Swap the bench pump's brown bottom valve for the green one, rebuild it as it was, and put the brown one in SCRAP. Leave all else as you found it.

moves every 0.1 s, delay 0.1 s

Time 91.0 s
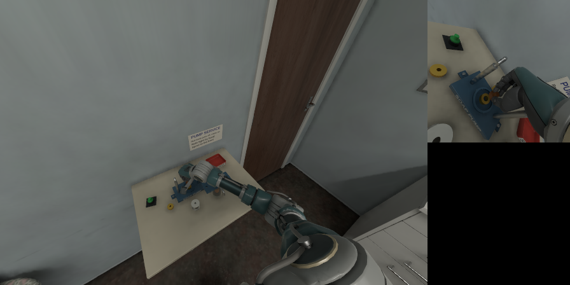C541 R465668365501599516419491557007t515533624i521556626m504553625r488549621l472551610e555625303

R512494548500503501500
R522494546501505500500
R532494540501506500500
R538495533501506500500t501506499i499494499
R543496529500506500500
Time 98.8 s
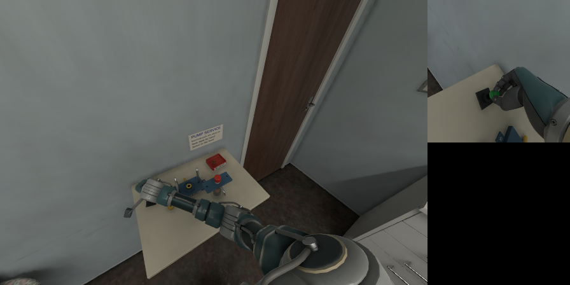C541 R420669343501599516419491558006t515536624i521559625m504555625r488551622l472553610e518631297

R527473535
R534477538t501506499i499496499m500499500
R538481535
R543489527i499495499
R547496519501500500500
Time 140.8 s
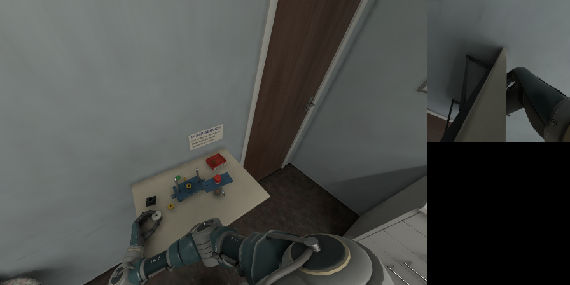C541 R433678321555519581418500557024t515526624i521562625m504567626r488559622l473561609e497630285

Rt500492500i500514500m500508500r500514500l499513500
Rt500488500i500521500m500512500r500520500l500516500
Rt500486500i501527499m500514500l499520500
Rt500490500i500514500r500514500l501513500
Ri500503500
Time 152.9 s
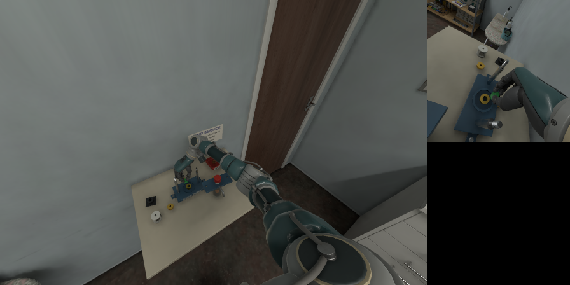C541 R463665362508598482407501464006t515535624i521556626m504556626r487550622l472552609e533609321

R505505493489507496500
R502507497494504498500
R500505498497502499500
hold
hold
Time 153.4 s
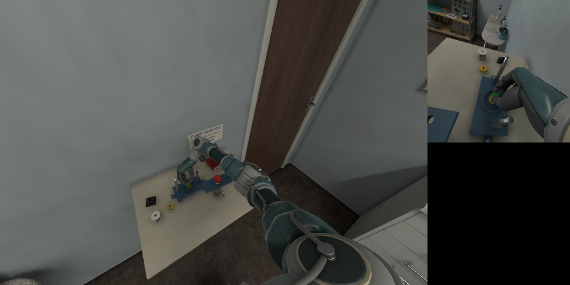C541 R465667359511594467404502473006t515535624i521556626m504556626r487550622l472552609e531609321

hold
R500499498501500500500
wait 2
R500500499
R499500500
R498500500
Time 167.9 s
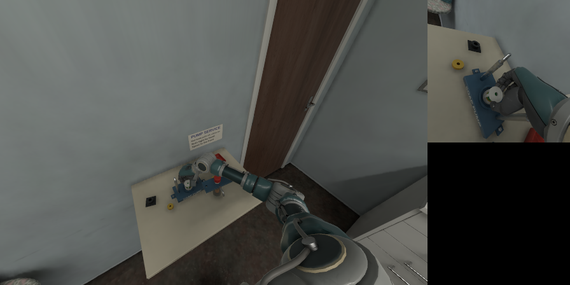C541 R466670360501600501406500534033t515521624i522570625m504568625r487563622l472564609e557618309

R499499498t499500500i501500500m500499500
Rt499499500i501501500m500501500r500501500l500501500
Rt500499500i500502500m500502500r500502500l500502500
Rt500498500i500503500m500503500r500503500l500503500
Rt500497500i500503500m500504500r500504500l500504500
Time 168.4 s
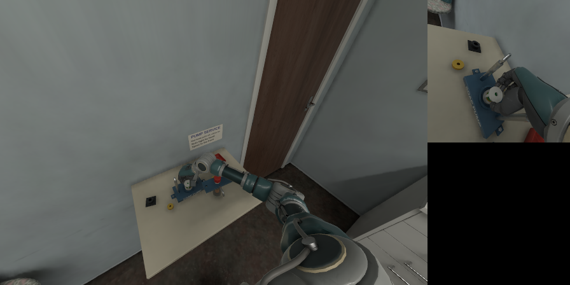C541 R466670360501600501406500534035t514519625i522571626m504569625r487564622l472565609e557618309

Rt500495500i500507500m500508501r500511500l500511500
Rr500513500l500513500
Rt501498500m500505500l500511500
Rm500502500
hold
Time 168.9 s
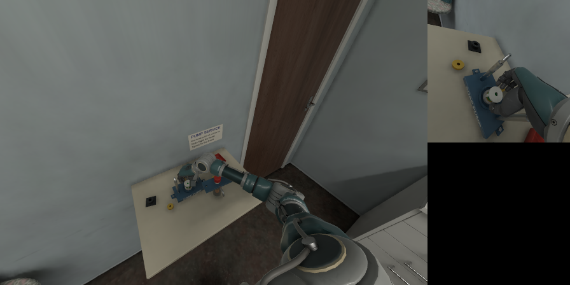C541 R466670360501600501406500534048t514515625i522578626m504577626r487577622l472579609e557618309

hold
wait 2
R500490499499501501500t500496500i499504500m500505500r500505500l501505500
R501478499498502503500t500490500i499510500m500511500r500510500l501508500
R504466500494504506500t500485500i500515500m500516500r500515500l501511498
R508460500490506510500t500487500i500513500m500513500r500513500l500508498
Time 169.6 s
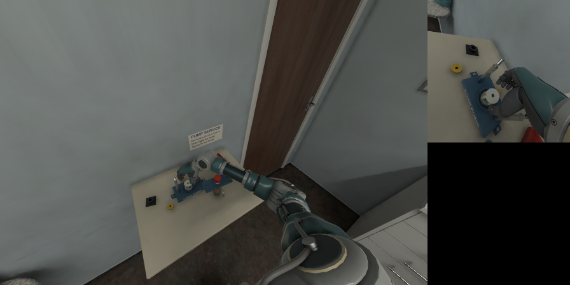C541 R466662360496600497407498537066t515507625i521588626m504588626r487588622l473590609e560616310

R514458503488508512500l500507497
R520460506487508513500
R526463510487508513500
R531468513487509513500
R535476515487509513500
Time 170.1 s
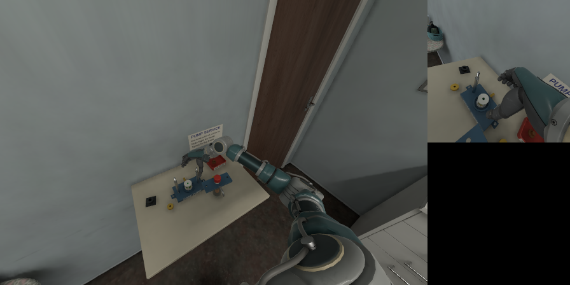C541 R474644363474594479415488551082t515498625i521595626m504595626r487596622l473593608e568612309

R538482517487508513500
R541489518487508513500
R543495517487508512500
R544503514487508512500
R544509512487509513500
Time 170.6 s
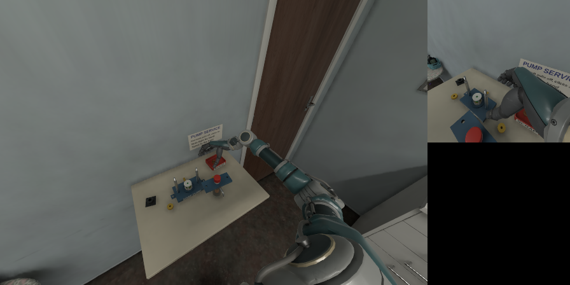C541 R494636372449579465428483567082t515498625i521595626m504595626r487596622l473593608e578609304

R543517508487509513500
R542522504487509513500
R538527498487508512500
R535531493487508512500
R530535488487508513500
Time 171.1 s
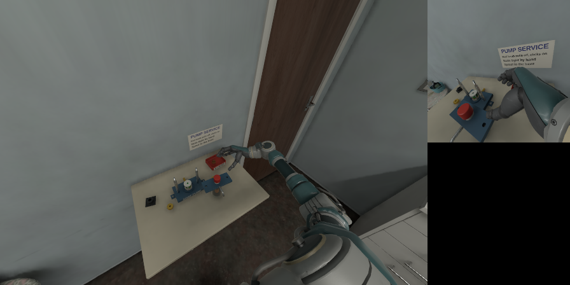C541 R514646374427555459443486581082t515498625i521595626m504595626r487596622l473593608e580614296

R524537483487508513500
R515538477487508512500e493517482
R506536474487508512500e493517479
R494530473488508511500
R484522476490507510500
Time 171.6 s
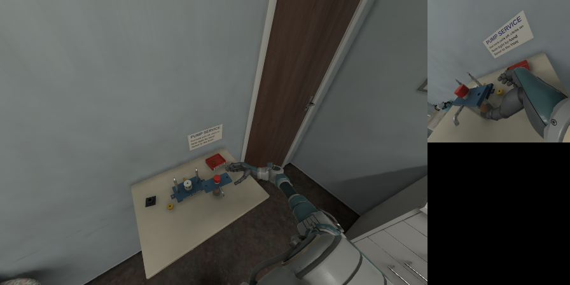C541 R523663365411526462459495591082t515498625i521595626m504595626r487596622l473593608e577623286

R481512482493505508500
R482504488495503505500
R489500494
hold
hold
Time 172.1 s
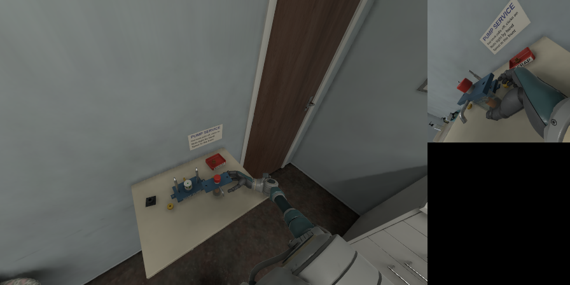C541 R515667359407514466466500594082t515498625i521595626m504595626r487596622l473593608e574630278

hold
hold
R492499495500502500500t500502500i500499500m500498500r500498500l499499500
R485499491500504500500t500504500i500497500m500496500r500495500
R480499488500505500500l499500500
R478498488500505500500i500497500r500497500
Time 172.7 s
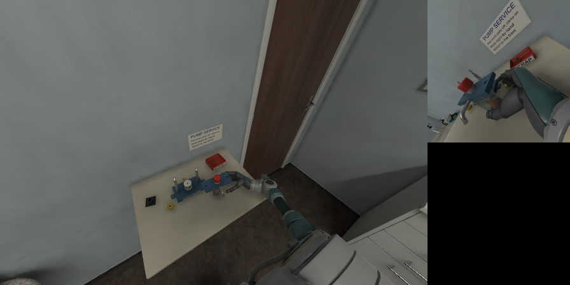C541 R512668357406514468468500595079t515500625i521594626m504594626r487594622l473590609e573631274

R480499489500504500500t500502500i500501500
R485499491500504500500t500506500i500498500m500498500e499503490
R492499495t500499500i500501500m500500499
Rt500503500i500498500m500498500
Rt500497500m500501500
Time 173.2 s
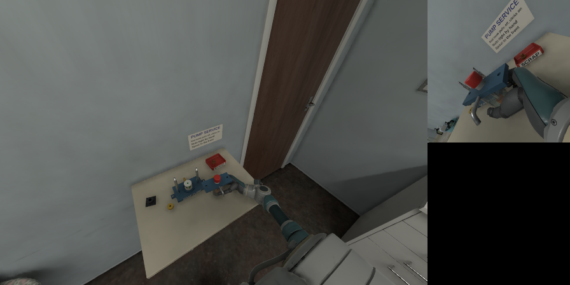C541 R503667353404514475475500597070t515506625i521592626m504590625r487591622l473590609e573634267

hold
Rt500501500m500497500r500497500l500498500
Rt500503500i500497500m500495500r500495500l500495500
Rl500496500
Rt500503500m500495500r500495500l499500499
Rt500503500i500497500m500495500r500495500l499503498
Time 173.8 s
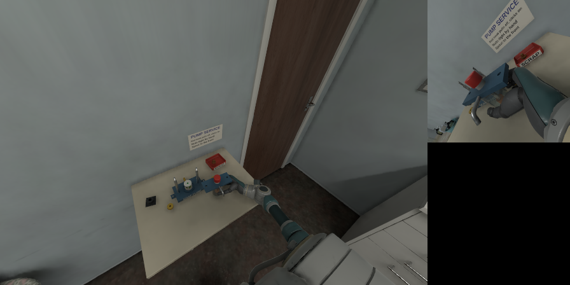C541 R503667353404514475475500597066t515506625i521588626m504586625r487587622l474583611e573634267

Rt500503500m500495500r500495500l499503498
Rt500503500i500497500m500495500r500495500l499508498
Rt500503500i500497500m500495500r500495500
Rt500504500i500497500m500495500r500495500
Ri500497500m500495500r500495500
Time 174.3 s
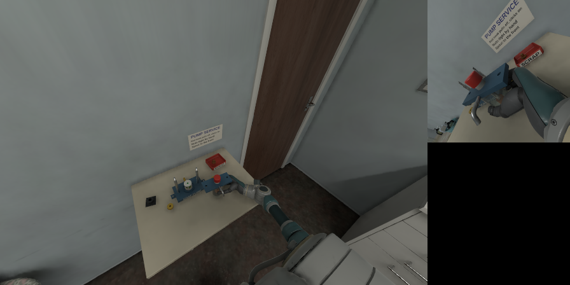C541 R503667353404514475475500597058t515510625i521585626m504579625r487580622l473588610e573634267

Rt500499500i500496500m500499500r500495500
Ri500496500r500499500
Ri500496500
Ri500495500r500501500
Ri500495500
Ri500494500
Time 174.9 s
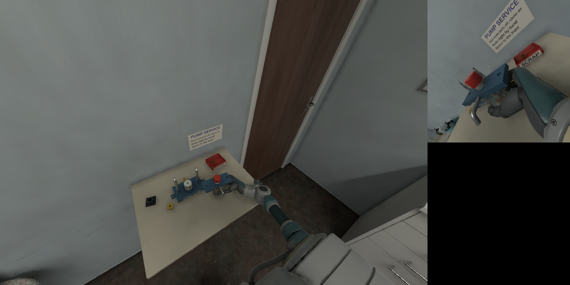C541 R503667353404514475475500597054t515509625i521578626m504578626r487577622l472590609e573634267

Rt500505499i500496499m500498499r500499500
Rt501517498i500491498m500495498r500497499
Rt502528496i500487497m500492498r500496499l500499500
Rt502529495i500485497r500496499
Rt502530494i500483496m500490498l500499500
Rl500498501
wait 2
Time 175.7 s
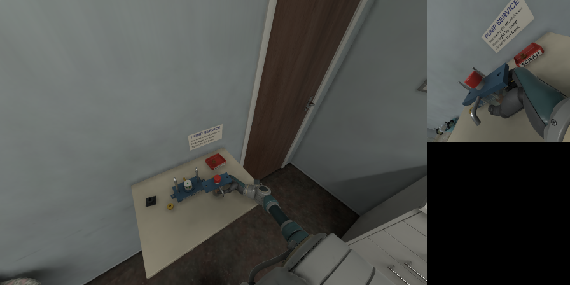C541 R503667353404514475475500597049t515512624i521576625m504576625r487576621l472588610e573634267

Rl500501500
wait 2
R498489499
R495478499
R487464498501499501500
R478456496501498501500
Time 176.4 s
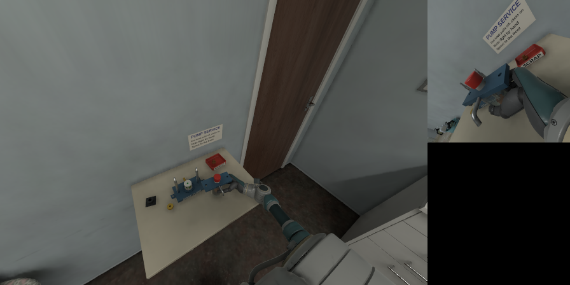C541 R502662353404514475475500597049t514511624i521575625m504576625r487576621l472588610e576632266

R470452496500497500500
R467453498500497500500e513487517
R464456501500498501500e508488523
R461460504500498501500
R457465508500497501500
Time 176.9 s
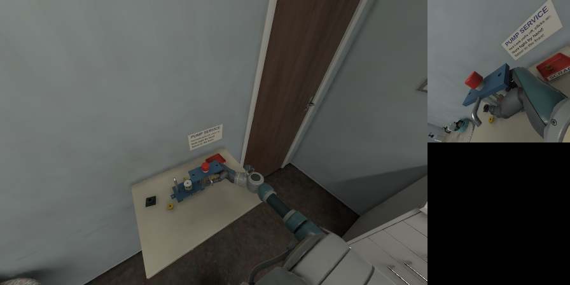C541 R486640353405514471470500595049t514511624i521575625m504576625r487576621l472588610e580626275

R456470512
R460480514500498500500
R468491513
R480504508500499500500
R491515503t504530494
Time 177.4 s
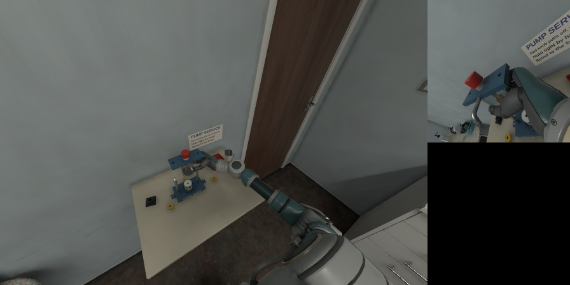C541 R468630359407514467467500594049t514511624i521575625m504576625r487576621l472588610e574625289

R498526499
R500533498
R500537498
R499536499e483512493
R499529499500501499500e487508496
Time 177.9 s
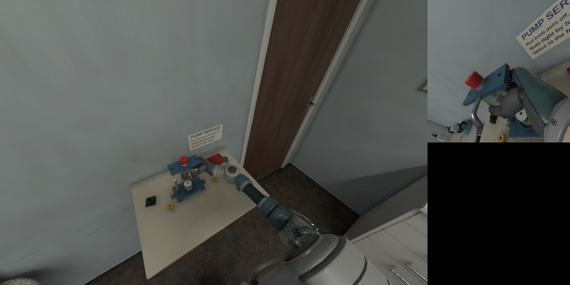C541 R465644360407513467466500594049t515511624i521575625m504576625r487576621l472588610e564632285

R499520498e490505497
R500510498
hold
hold
hold
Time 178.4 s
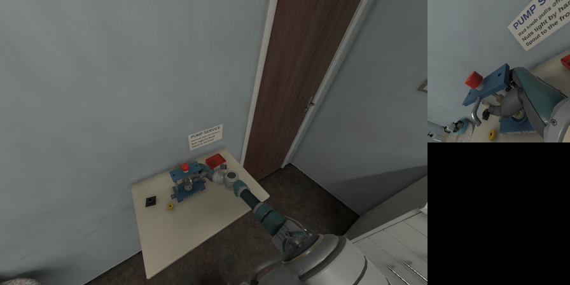C541 R465654360407514467467500594049t515511624i521575625m504576625r487576621l472588610e560634283

hold
hold
R498498499500499498500
R498499499
R498501499
R499503498
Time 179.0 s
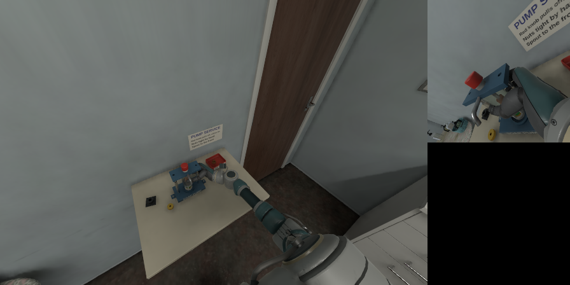C541 R465654360407515466466501594049t515511624i521575625m504576625r487576621l472588610e560634285

R499503498t505530494i499483497
R500503498
R500503498
R500503499
R500504499
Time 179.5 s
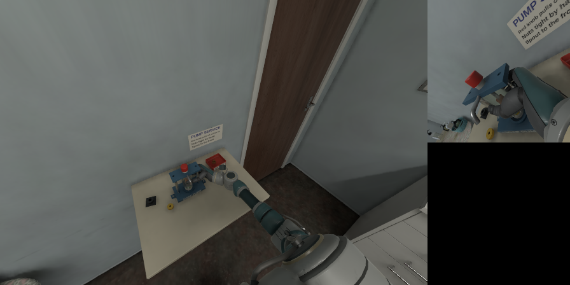C541 R465656360407515466466501594049t517512624i520576625m503576625r487575621l472588610e559635284

R500499499t501530494m501491498r501497500
hold
Rt499530494
hold
hold
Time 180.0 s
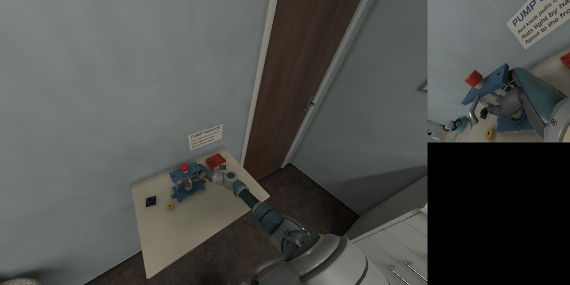C541 R465656360407515466466501594049t518512624i520576626m504576625r488575622l472588610e559635284

hold
R499494498
R499490498t499529494r500496499
hold
R500495498
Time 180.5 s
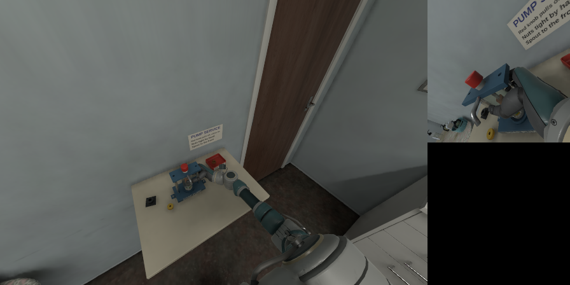C541 R465655360407516466466501594049t515512624i520576626m504576625r488575622l472588610e560634284

hold
hold
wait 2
R500499499500502500500t503530495r500496499
R500500499
R499501499
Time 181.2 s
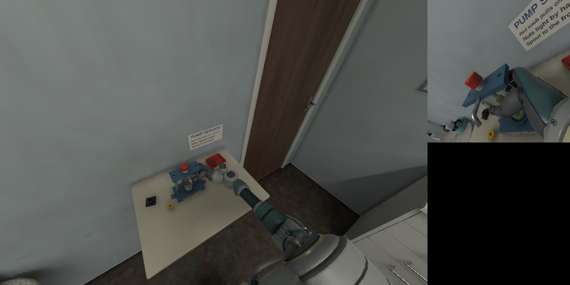C541 R465654360407516468468501595049t514511624i520575626m504576625r487575621l472588610e560634284

R499502499
R499503499
R500503499
R500503498t504531494i500484497
R500503498
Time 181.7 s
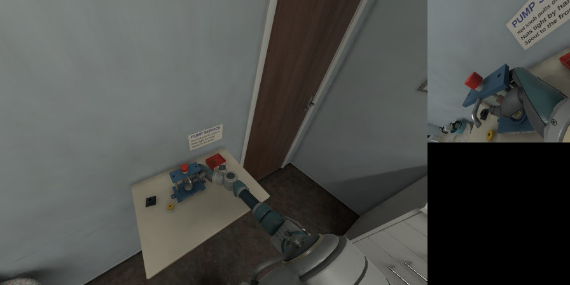C541 R465656360407516468468501595049t514511624i520575626m504576625r487575621l472588610e559635283

R500503498
R500502499
hold
hold
hold
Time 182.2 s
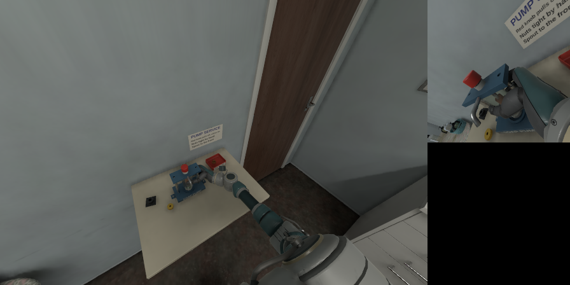C541 R465657360407515468468501595049t515511624i521575626m504576625r487575621l472588610e558635283

R499500499
R497501499
R498502498
R501502498
R504502497
R503502498
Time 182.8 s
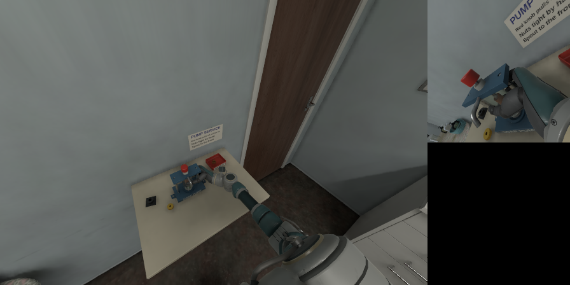C541 R465659360407515468468501595049t515511624i521575626m504576625r487575621l472588610e557636283

R500503498
R498503499
R498504499
R499504499
R500504498
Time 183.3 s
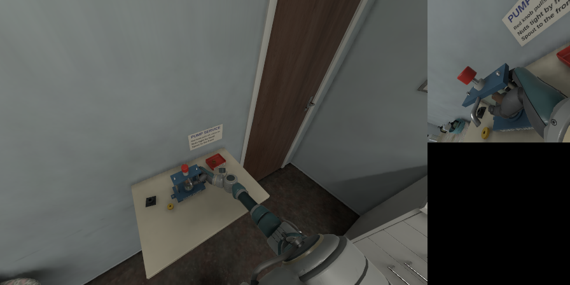C541 R465661360407515468468501595049t515511624i521575626m504576625r487575621l472588610e556636283

R500504498
R499505498
R499503499
hold
R500499499
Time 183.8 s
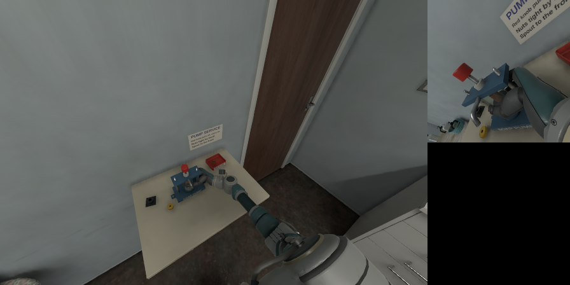C541 R465663361407515468468500595049t515511624i521575626m504576625r487575621l472588610e554637283

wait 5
Rt501519498i500490498m500494499r500498500
R500498499t500503500i500498500m500499500r500499500l500501500
Rt500499500i500501500m500501500r500501500
Rt500499500i500502500m500502500r500502500l500502499
R500498498t501499500i500502500m500502500r500503500l500502499
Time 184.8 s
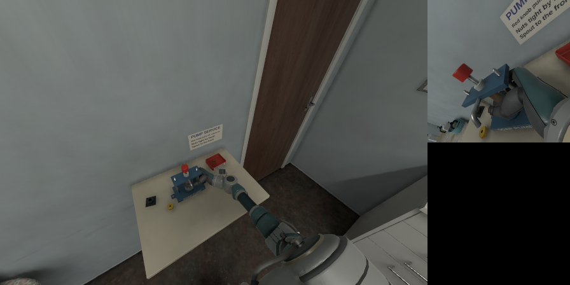C541 R465663360407515468468501595053t515509625i521576626m504577625r487576621l472589609e555637282

R502498499t501498500i500503500m500503500r500503500l500503499
R509499502t501495500i500509500m500508500r500509500l500506498
R517500505t500491500i500514500m500513500r500514500l500510496
R527501508t500491500i500514500m500514500r500515500l500510495
R534501510t500495500
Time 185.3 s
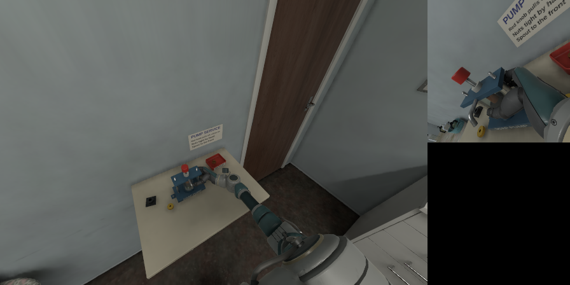C541 R472663363406515468468501595075t515500625i521590626m504590626r487590622l472599605e557636283

R538500512l500503499
R535500511l500501500
R527500508
R518500505l500498501
R509499502l500497501
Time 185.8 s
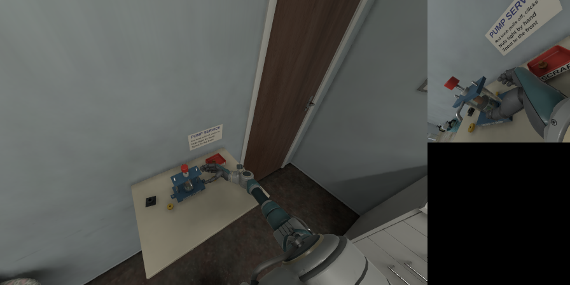C541 R487663368406515468468501595080t515499625i521594626m504594625r487594621l473600605e561633285

Rl500497501
hold
Rl499501500
hold
Rt500499500i500502500m500494499r500499500
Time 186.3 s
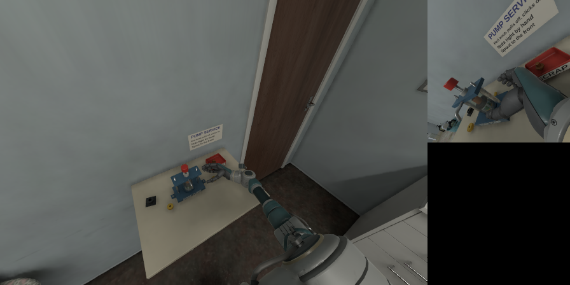C541 R488663369406515468468501595080t515499625i521594626m504594625r487594621l473594607e562633286

Rt500496500i498506500m500477492r500483498l500493502
Rt500492499i496509498m501456472r501455481l503468501
Rt500491499i495509498m502458457r503448456l507445480
Rt500493499m501475461r503465450l506452455
Rm500493478r502488467l503477453
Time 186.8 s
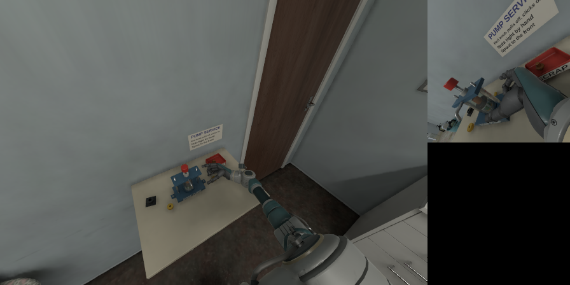C541 R488663369406515468468501595071t515490624i517604624m505548591r489544592l478550601e562633286

Rm501498493l500497472
Rm501498495r500500498l500502493
R500499499501500500500t500502501i500498501r500500495l500501496
R501496499502499498500t499508501i499492501
R501494500504498495500t500513501i500489501m500500499r500500497
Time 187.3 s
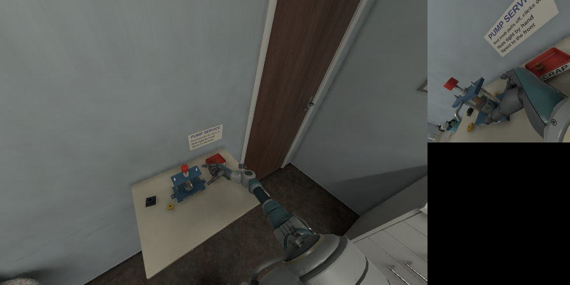C541 R488663369407516468468500595070t515489623i516604624m506543575r490540568l478539561e562633286

R504495501506496491500t500513501i500488501e513490509
R505499502509495487500i500487500e514487512
R505501502510494485500i500487500
R504502501510493485500t500502498i500488500
R505501501511493485500t500507499i500495500
